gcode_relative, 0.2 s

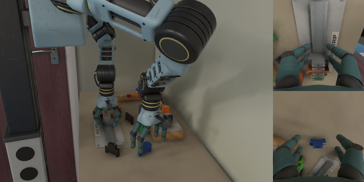R 291 -204 63, 0 0 -100, -94 -33 0, 91, tips 19 -53 131, 19 54 131, -19 54 131, -19 -54 131. L 200 21 31, 1 2 -100, -99 15 0, 38, tips 19 28 131, 19 -27 131, -19 -33 132, -19 33 132. Base. Camera -5 -832 542, 34 86 -39, 94 -35 3

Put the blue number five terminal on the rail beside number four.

T1 G91 G1 X0.0 Y0.0 Z0.0 A0.0 B0.0 C0.0 S90.8
T2 G91 G1 X0.1 Y0.4 Z12.2 A0.0 B0.0 C0.0 S39.1
